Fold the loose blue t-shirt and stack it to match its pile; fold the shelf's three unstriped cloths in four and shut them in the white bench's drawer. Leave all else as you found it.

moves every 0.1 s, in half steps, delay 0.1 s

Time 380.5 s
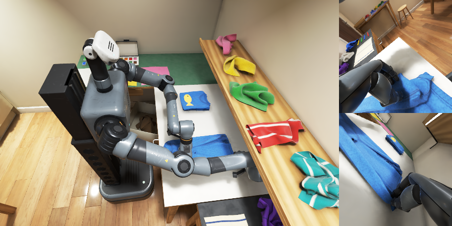C551 R602722345513599509494491599000t515540623i524552625m506553625r487548621e515660317 L523720349498598518487482597029t517476623i526431625m506430624r485431621e498668451

hold
Lm500500501
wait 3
L500502500
L500502502502500500500i500499500
hold
hold
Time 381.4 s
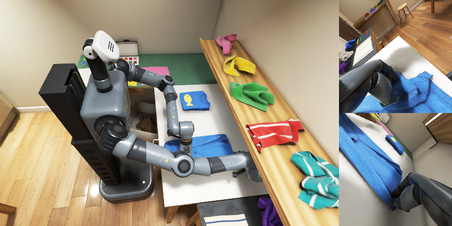C551 R602722345513599509494491599000t515541623i524552625m506553625r487548621e515660317 L523721350498598519487481597029t517476623i526430624m506431625r485431621e498668450

L500502500
hold
hold
Lm500499500
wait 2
L498502498
L499502492
L501502488i500500501
L502502484
L502504482
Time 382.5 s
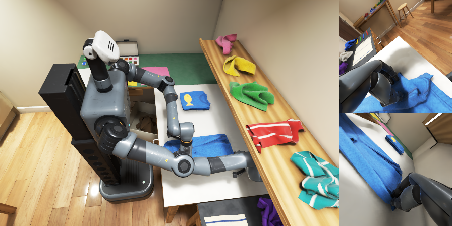C551 R602722345513599509494491599000t515541623i524551625m506553625r487548621e515660317 L523721347497598519487480597028t517476623i525432625m506431624r485431621e498668448

L500504482
L501504480i500497500
L503504478m500498501
L503504476i500496500
L501504476i500495501
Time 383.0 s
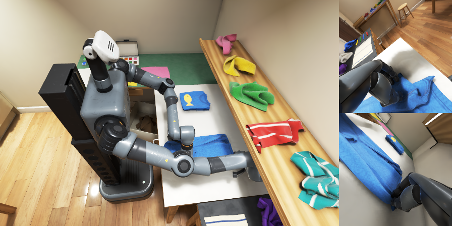C551 R602722345513599509494492599000t515540623i524551625m506553625r487548621e515660317 L524721342497598519487481597027t517476623i525433624m506431624r485431621e498668442

L501506476
L503506474
L503506474i500495501m500497501
L502506472
L502506472i501494501
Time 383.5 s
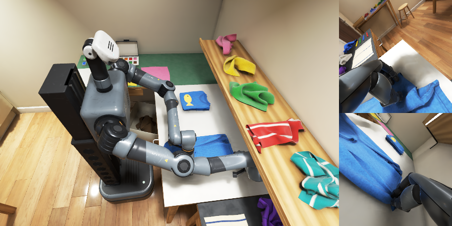C551 R602722345513599509494492599000t515541623i524551625m506553625r487548621e515660317 L524721335497598519487481597028t517476623i525432624m506431624r485431621e498667435

L502506472
L503506474
L503506474i501494501m500496501
L503506474i501493501
L503506474
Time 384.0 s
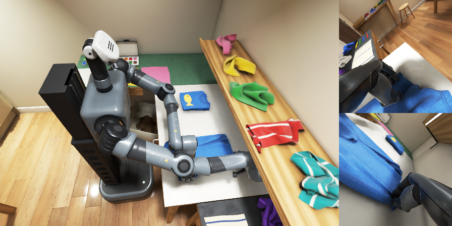C551 R602722345513599509494492599000t515541623i524551625m506553625r487548621e515660317 L525721328497598519487481597028t517476623i526431625m506430624r485431621e498666428

L503506474
L501506474500500500500m500497502
L501506480
L501506488e507474491
L501506494m500497501e515460496
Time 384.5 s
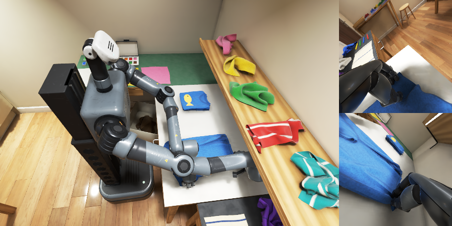C551 R602722345513599509494492599000t515541623i524551625m506553625r487548621e515660317 L525721322497598519487481597029t517476623i526430625m506430625r485431621e498663422

L500506496e512460498
Le515448494
L502506498i500496501e513442492
L502504496
hold
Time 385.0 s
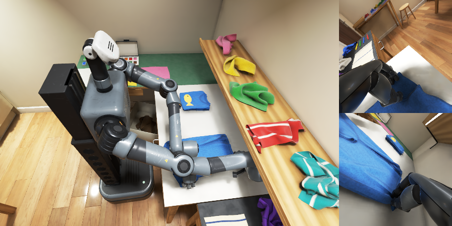C551 R602721345513599509494492599000t515541623i524551625m506553625r487548621e515660316 L525721321497598519487481597029t517476623i526430625m506430625r485431621e501651420

hold
hold
R500502502 L500506498494500499500i500496500
L500508498488500499500m500497500
L498508502484500498500i500497500
L498508500480500498500
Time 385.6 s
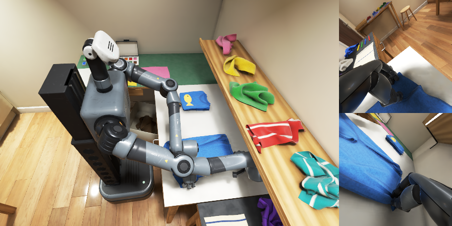C551 R602722345513599509494491599000t515541623i524551625m506553625r487548621e515660316 L525721321498599513487487598030t517476623i526429624m506430625r485431621e502653425

L500508500482500498500i500498501m500498501e502512529
L500506500486500500500i500499501
L498506498492502499500m500499501
hold
L498504500500500500500i500499500
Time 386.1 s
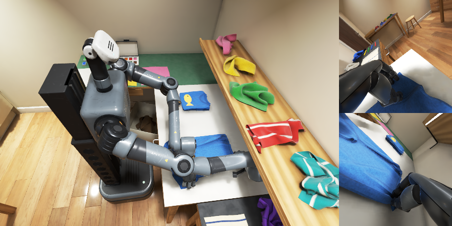C551 R602722345513599509494491599000t515541623i524551625m506553625r487548621e515660317 L525722320500600500487500599030t517476623i526429625m506430625r485431621e502655430

Li500499500
Lm500499500
Li500500501
L498506500i500500501
Li500501500
L498508502i500500499
Lm500500501
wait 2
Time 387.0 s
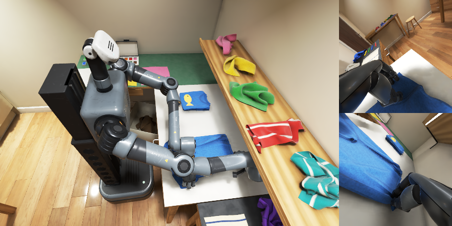C551 R602722345513599509494491599000t515541623i524551625m506553625r487548621e515660317 L525722320500600499487501599029t517476623i526430624m506431625r485431621e502656430

L498508502
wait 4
L498510502t500496500i500504500m500505500r500504500
hold
L498508502i500504500m500505500r500504500
Lt500497500i500504500m500505500r500504500
Lt500497500i500504500m500504500r500504500
Lt500497500i500504500m500504500r500504500
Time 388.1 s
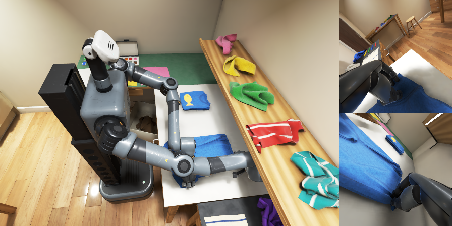C551 R602722345513599509494491599000t515541623i524551625m506553625r487548621e515660317 L525722320500600499487501599019t517472623i525435624m506437624r486436621e502656430

Lt500496500i500504500m500504500r500504500
L500510504t500496500i500504500m500504500r500504500
Lt500496500i500504500m500504500r500504500
L500508504t500496500i500504500m500504500r500504500
Lt500496500i500504500m500504501r500504500
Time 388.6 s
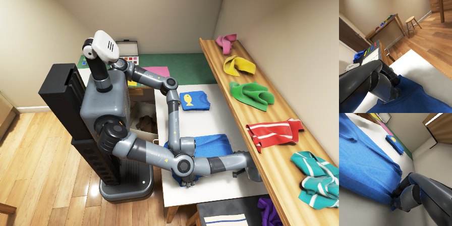C551 R602722345513599509494491599000t515541623i524551625m506553625r487548621e515660317 L525722320500600499487501599008t517466623i525441624m506443624r486442621e502656430

Lt500496500i500504500r500504500
Lt500496500i500504500m500504500r500504500
Lt500495500i500504500m500505500r500504500
Lt500494500i500504500r500505500
Lt500493499i500505500m500505500r500505500
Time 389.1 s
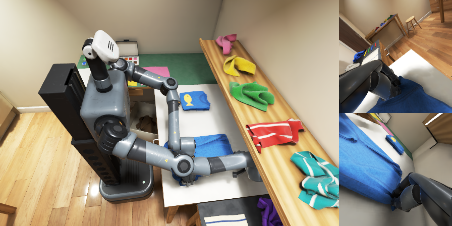C551 R602722345513599509494491599000t515541623i524551625m506553625r487548621e515660317 L525722320500600499487501599000t517464624i524445625m506448625r487448621e502656430

Lt500497499i499506500m500500499
Lt500494498i500503499m500501499
Lt502480493i499509496m500505497
Lt504466486i499516492m500510496
Lt506457477i498521488m500512494
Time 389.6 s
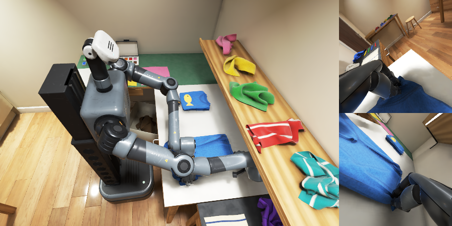C551 R602722345513599509494491599000t515541623i524551625m506553625r487548621e515660317 L525722320500600499487501599000t516463625i524450625m506449624r487453621e502656430

Lm500512494
Lt507458478m500513494
L500510502502500502500
L500508502
hold
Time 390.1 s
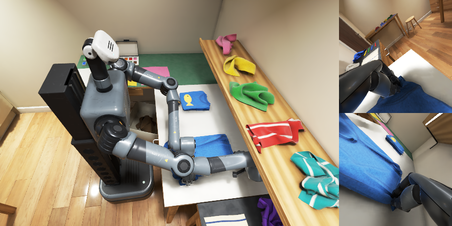C551 R602722345513599509494492599000t515541623i524551625m506553625r487548621e515660317 L525722320500600500487500599000t516459624i524448625m506449625r487453621e502656430

hold
hold
hold
hold
hold
L500508502
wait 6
R500500498497502496500 L500504502498500500500
R500498500495502493500 L500498502496500500500
R498496502495500491500 L500492504496500500500i498523488
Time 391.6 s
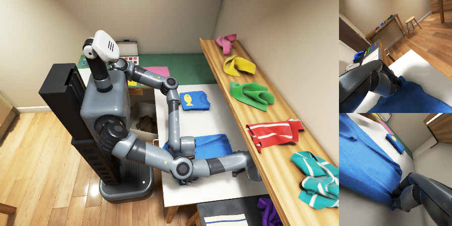C551 R602722345515599507495494600000t515541623i524551625m506553625r487548621e513662312 L525722320500600498487502599000t516459624i524447625m506449626r487453621e502656431

R498494504493500489500 L499488506494500499500m500514492
R496496501492500487500 L499486508492500499500
R495496505494500485500 L499482508492500499500
R495494505494500485500 L499482510492500499500
R495494505490500487500 L498482514492500499500
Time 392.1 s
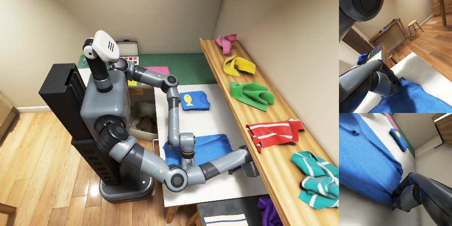C551 R602720346528596500494501600000t515541623i524552625m506553625r487548621e507667303 L525717322501600492487508599000t515458624i524447625m506449625r487453621e503656437

R495494509486498486500 L498480518490500499500
R497494512483496488500 L495478522488500499500
R496492514481496488500 L494476530488500499500
R496492516479496487500 L496476536486498498500
R494494517477496487500 L495476540486498498500
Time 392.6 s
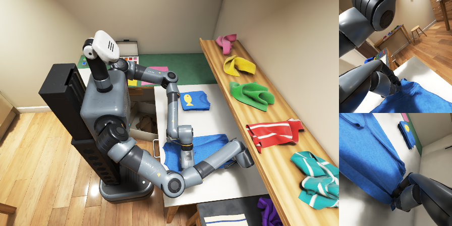C551 R601718348539591486492519598000t515541623i524552625m506554625r487548621e505668299 L524711329503598481486520597000t515458624i524447625m506449625r487453621e502658449

R496492518477496487500 L493480543486500500500
R496494518477494487500 L493486543486500500500
R496498518477494487500 L493492539488500499500
R498500518477498493500 L493498537488498499500
R498500516476500499500 L494502535488498499500
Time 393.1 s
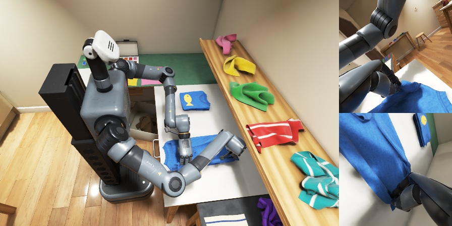C551 R600717352550581469492540591000t515542623i524552625m506554625r487548621e506667300 L522707340505595468486532594000t515458624i524447625m506449625r487453621e496662465

R498500518476500501500 L496506536488500499500
R498502516478500501500 L496508536488500499500
R498502516478500501500 L494510533490500499500
R498502514478500501500 L494510532490498499500
R496502514478500501500t507536480 L497512528490498499500
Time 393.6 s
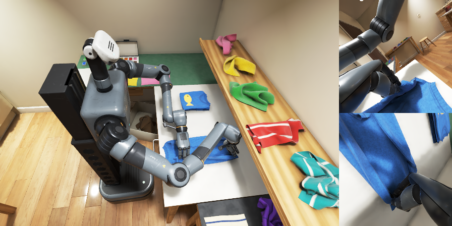C551 R600717356549573452491559580000t515542623i524552625m506554625r487548621e511665308 L521709349507591458485542589000t515458624i524447625m506449625r487453621e489666476

R497502512478500501500 L497512526490500499500
R499502512481502504500 L495512524490500499500
R501504510485506504500 L496514520492500499500
R501504510486506502500 L496516518494500501500
R499504508485506504500 L498518516494500501500
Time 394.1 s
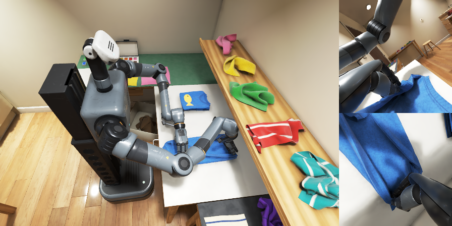C551 R599718358545564438492572569000t515542623i524552625m506554625r487548621e514664318 L520713355508587451486550586000t515458624i524447625m506449625r487453621e484668482

R499502508487504504500 L496516514494500499500
R499502508490504503500 L499516512494500497500
R499502506490504501500 L497514510496500500500
R500504504492504501500 L497514508496500500500
R500502502496502501500 L500508504
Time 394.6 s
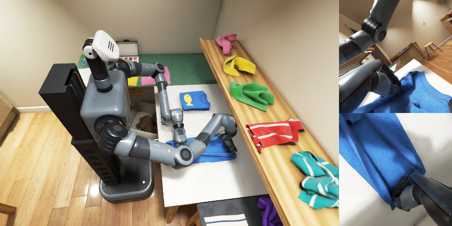C551 R599718360541559430493579561000t515542623i524552625m506554625r487548621e515662326 L519717358509584447486554583000t515458624i524447625m506449625r487453621e481669484

R500500502
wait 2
Rt507532483i498479490m500488494r500501500 Lt506466482i498520490m500511494r500498500
Rt504516492i499491495m500496497r499507501 Lt504483492i499508496m500502497r499492501
Rt502496499i501505499m500505499r499511500 Lt502504499i501494499m500491499r499484502
Rt502489501i501512501m500508500r499513500 Lt501512500i501489500m500488500r499489500
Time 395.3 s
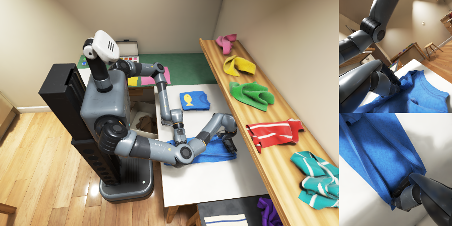C551 R599718360541558430492579561000t515542623i524553625m506555625r487551621e515662326 L520717358509584446486554583000t515458623i524447625m506447625r487448621e481669484

Rt502488501i501510499m500508500r499508500 Lt502514501i501488500m500488500r499492499
Rt501490501m500505500r500505500 Lt501512501m500493500r500496499
Rt500497500i500501499m500501500 Lt500504500i500498500m500498500
Lr500498500
Lm500501500
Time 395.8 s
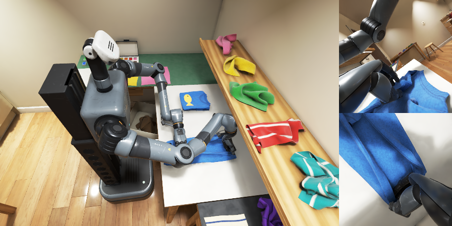C551 R599718360541558430492579561015t517531623i525563624m506562625r486562621e515662326 L520717358509584446486554583019t517471623i525436625m506435625r486436621e481669484

R500498500i500499500
L500498500
R500498500
L500498500
R500498500
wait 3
R498500502504500500500 L500500504504500500500
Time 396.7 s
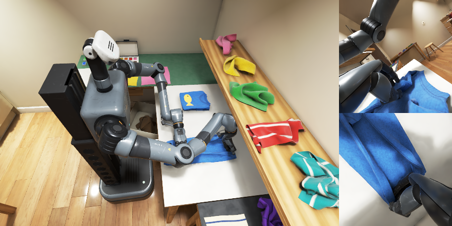C551 R599718360541558430492579561014t517531623i525562624m506562625r486562621e516662326 L520717358509584446486554583019t517471623i525436625m506436625r486436621e481669484

R497498506508500499500 L499500506506500501500
R497498506512498498500 L499500508508500501500
R497500508512498498500 L497500508510500501500
R497500508514498498500 L497498508512500501500
R499500508516498498500 L499498510512500503500
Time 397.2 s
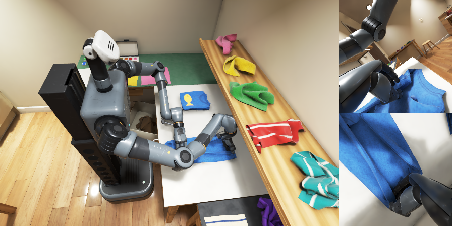C551 R598718362542565437493572569014t517531623i525562624m506562625r486562621e514664322 L519717360508588454485547587019t517471623i525436625m506436625r486436621e482666485

R499498510516498498500t500503500i500499500m500499500r500496500 L500500512512500503500
R497498510518498498500t501508498i500497499m500497499r500495500 L499500512514500502500
R497500510518498498500t500500501i500500501m500499500r500501500 L498498514514500502500
R497498512519498496500t500498501i500501501m500501500 L498498514514500502500
R496500514520500499500e493504477 L498500514514500502500
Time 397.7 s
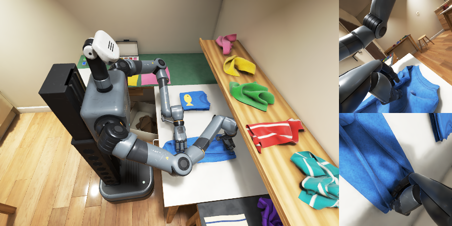C551 R598718365545574450493559580011t517533624i525562625m506561624r486561621e512666316 L519717364506593465484536592019t517471623i525436625m506436625r486436621e484661486

R498498516524502501500 L498500514514498504500
R498498516524504501500 L498498516512498503500
R496500516526506501500 L500496516512498501500
R496500516526506501500 L500496516512498501500e506476503
R499498512524506501500 L498494516512498501500e506474503
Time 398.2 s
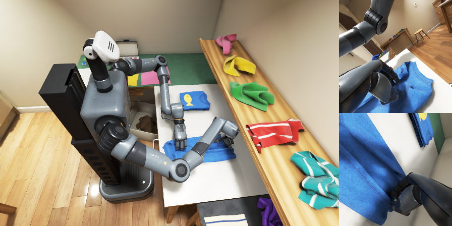C551 R597718370542584467496539592013t517532624i525562625m506562625r486562621e510668311 L519717369505597476482524595019t517471623i525436625m506436625r486436621e486655486

R499498508524506501500 L498494518512496503500
R496500503526510501500 L500496518510492503500
R496496500526518501500 L504494519506488501500
R495492495524524503500 L506490519502484500500
R491490495522524503500 L510486519500482500500
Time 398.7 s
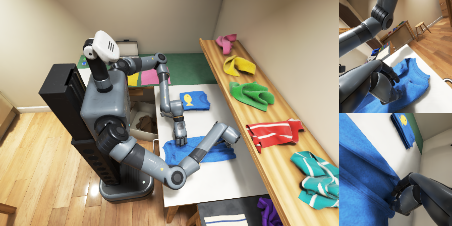C551 R596717372537591482509516598013t517532624i525562625m506562625r486562621e506673306 L519715374505599483473517595019t517471623i525436625m506436625r486436621e484654489

R489490495522524503500 L513486522500482500500
R489488493522524503500 L516484520500482500500
R487486490522522503500 L518482520500484500500
R487486490520522501500 L518480518500484500500
R487486490518520500500 L518480516500486498500
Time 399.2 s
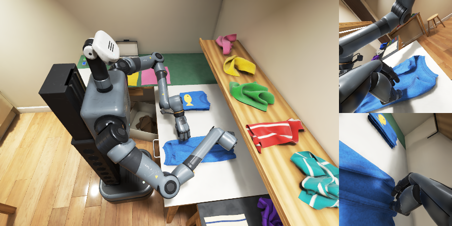C551 R592714370533594493530496595013t517532624i525562625m506562625r486562621e499678299 L524710380507598484457517589019t517471623i525436625m506436625r486436621e479655493

R485486488518518502500 L518482516500488498500
R488486486516516502500 L516484516500488500500
R490488487514514502500 L516484514500488500500
R489488489512512501500 L513486512500490500500
R493494495506508501500 L507492507
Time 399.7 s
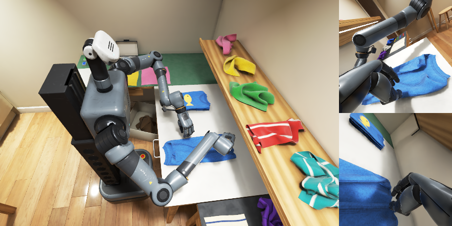C551 R589710367531595503544483588013t517532624i525562625m506562625r486562621e493682294 L528706384509598485447518583019t517471623i525436625m506436625r486436621e477654495

hold
hold
hold
R500500500
hold
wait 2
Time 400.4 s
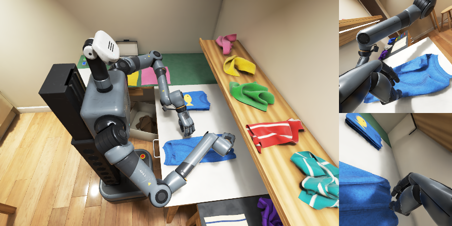C551 R589710367531595503545483588013t517532624i525562625m506562625r486562621e492682294 L528705384509598485447518583019t517471623i525436625m506436625r486436621e477654495

hold
R499500496502504502500t500495500i500504500m500504500r500504500 L499504494502498500500
R497498490503510506500t500489500i501510500m500510500r499510500 L498510486504498502500
R496498485505512509500 L498516482506498503500
R496498485505514509500 L498518482506498503500
R494498483505516509500 L497520479505498505500
